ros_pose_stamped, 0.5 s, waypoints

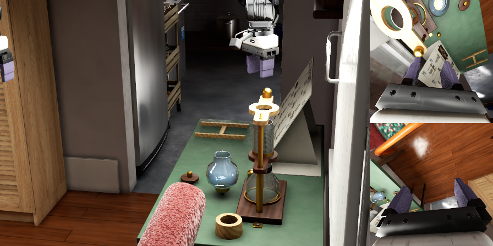R 538 12 379, 0 0 -100, 0 -100 0, 94. L 170 642 356, 0 1 -100, -52 -85 -1, 46. Base. Camera 1733 1199 845, -83 -42 -36, -44 90 -3
right_pose: {position: {x: 0.5376, y: 0.0123, z: 0.3793}, orientation: {x: -1.000, y: 0.000, z: 0.000, w: 0.000}}
right_gripper: {position: 0.0940}
left_pose: {position: {x: 0.1698, y: 0.6418, z: 0.3559}, orientation: {x: -0.962, y: 0.273, z: 0.001, w: 0.007}}
left_gripper: {position: 0.0464}
base: {forward: 0.0000, left: 0.0000, turn_left: 0.000}

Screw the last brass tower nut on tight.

right_pose: {position: {x: 0.5373, y: 0.0123, z: 0.3793}, orientation: {x: -1.000, y: 0.000, z: 0.000, w: 0.000}}
left_pose: {position: {x: 0.1269, y: 0.5868, z: 0.2869}, orientation: {x: -0.983, y: 0.182, z: 0.001, w: 0.005}}
